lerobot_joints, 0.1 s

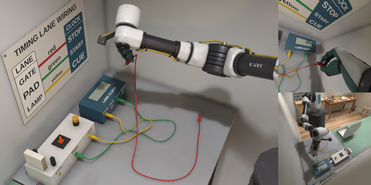R joints 25 57 77 23 -103 45, 362 -670 278, -32 9 -94, 32 -92 -20, 5, tips 15 36 124, 24 57 125, 6 56 125, -10 42 56, -22 42 51. Torso joints 446. Base. Camera 535 331 1052, -15 -72 -68, -98 20 1
{"j1.pos": 24.8, "j2.pos": 57.1, "j3.pos": 77.1, "j4.pos": 22.9, "j5.pos": -103.1, "j6.pos": 44.6, "grip.pos": 5, "thumb_x.pos": 15.2, "thumb_y.pos": 36.1, "thumb_z.pos": 124.0, "index_x.pos": 24.3, "index_y.pos": 56.5, "index_z.pos": 125.3, "middle_x.pos": 5.8, "middle_y.pos": 55.7, "middle_z.pos": 125.0, "ring_x.pos": -10.0, "ring_y.pos": 42.3, "ring_z.pos": 56.2, "little_x.pos": -21.7, "little_y.pos": 41.7, "little_z.pos": 50.9, "t1.pos": 445.6, "forward.pos": 0.0, "left.pos": 0.0, "turn_left.pos": 0.0}

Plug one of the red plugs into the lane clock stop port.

{"j1.pos": 24.4, "j2.pos": 57.3, "j3.pos": 77.3, "j4.pos": 23.1, "j5.pos": -103.0, "j6.pos": 44.8, "grip.pos": 0, "thumb_x.pos": 17.0, "thumb_y.pos": 53.9, "thumb_z.pos": 117.5, "index_x.pos": 21.9, "index_y.pos": 48.7, "index_z.pos": 122.3, "middle_x.pos": 5.4, "middle_y.pos": 47.0, "middle_z.pos": 120.9, "ring_x.pos": -10.5, "ring_y.pos": 41.9, "ring_z.pos": 56.7, "little_x.pos": -21.0, "little_y.pos": 40.9, "little_z.pos": 51.5, "t1.pos": 445.6, "forward.pos": 0.0, "left.pos": 0.0, "turn_left.pos": 0.0}
